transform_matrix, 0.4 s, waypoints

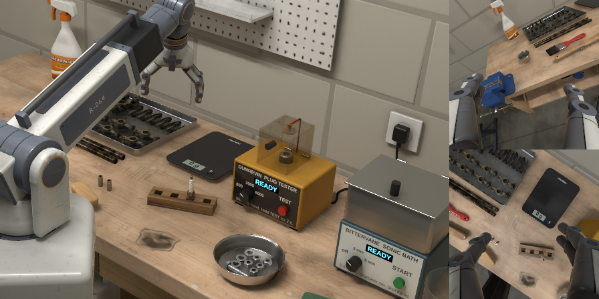R 477 -476 239, 29 -2 -96, -15 -99 -3, 110, tips 0 -64 146, 12 63 147, -12 63 147. L 607 247 223, 59 -60 -54, -80 -45 -39, 126, tips 0 75 145, 12 -74 147, -12 -74 147. Camera -1152 -345 969, 87 -14 -47, -13 -99 6
right matrix: 0.944 -0.148 0.294 0.477 -0.150 -0.989 -0.015 -0.476 0.293 -0.030 -0.956 0.239; gripper: 0.110; thumb: 0.000 -0.064 0.146; index: 0.012 0.063 0.147; middle: -0.012 0.063 0.147
left matrix: 0.006 -0.804 0.595 0.607 -0.668 -0.446 -0.596 0.247 0.744 -0.393 -0.539 0.223; gripper: 0.126; thumb: 0.000 0.075 0.145; index: 0.012 -0.074 0.147; middle: -0.012 -0.074 0.147

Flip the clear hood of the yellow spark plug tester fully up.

right matrix: 0.845 -0.472 0.250 0.385 -0.440 -0.881 -0.176 -0.593 0.303 0.039 -0.952 0.263
left matrix: 0.006 -0.804 0.595 0.607 -0.668 -0.446 -0.596 0.247 0.744 -0.394 -0.539 0.223
